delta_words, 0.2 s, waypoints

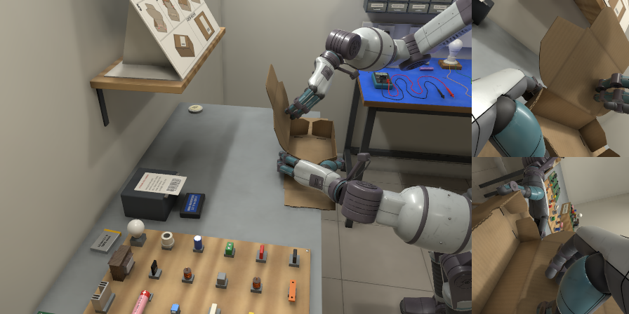R 175 534 1083, -67 74 5, -18 -10 -98, 40, tips 21 28 154, 29 88 154, 6 87 154. L 212 623 938, 16 24 96, 99 -2 -17, 119, tips 20 22 146, 30 -142 147, 7 -138 150. Base. Camera 1467, -1 55 84, 100 1 0

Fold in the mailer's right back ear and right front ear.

R right 27 down 4 away 1 tipaway 0 open 2t500500500i500500500m500503501 L right 2 down 1 away 1 cw 1t496492502i499510504m500506501 B500500500
